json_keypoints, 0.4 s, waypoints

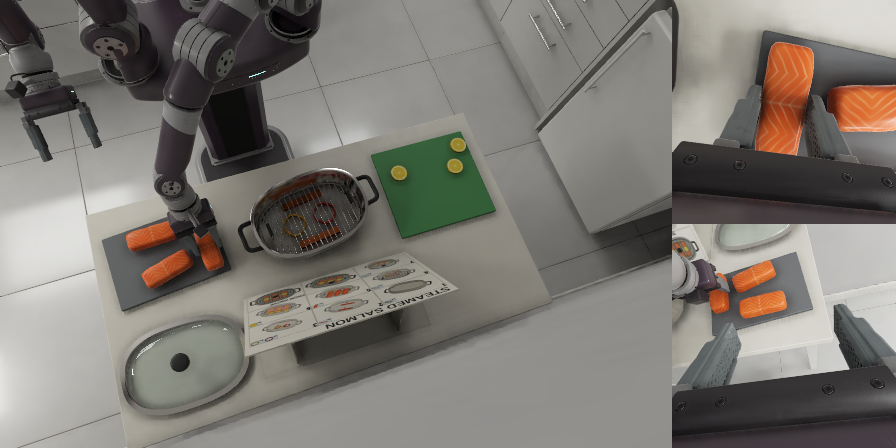R 211 -359 221, 80 0 -60, -4 -100 -5, 94. L 447 -169 36, 43 4 -90, 6 -100 -2, 45. Base. Camera 818 -42 1128, -28 16 -95, 35 94 6
{"right": {"points": [114.7, -359.0, 292.6, 213.1, -302.4, 223.5, 208.7, -416.2, 218.2]}, "left": {"points": [395.7, -173.9, 144.8, 448.8, -201.0, 35.7, 444.6, -136.4, 36.9]}, "base": [0.0, 0.0, 0.000]}

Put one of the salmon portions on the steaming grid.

{"right": {"points": [114.7, -359.1, 292.5, 213.1, -302.5, 223.5, 208.8, -416.3, 218.2]}, "left": {"points": [396.1, -169.3, 189.3, 448.9, -195.2, 80.2, 444.9, -133.0, 81.3]}}
